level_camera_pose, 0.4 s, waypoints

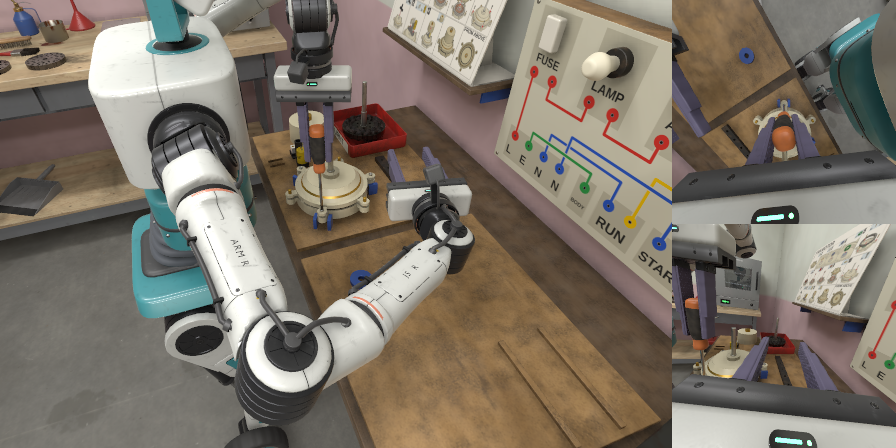R 128 440 675, -8 6 100, 100 -1 8, 56. L -45 445 698, 0 100 0, -100 0 7, 29. Base. Camera 649, -2 67 74, 100 2 0
R532610419492506600600499508056 L489611424500600500400500507029 B500500500

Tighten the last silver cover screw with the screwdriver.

L489612424500600499402500519000
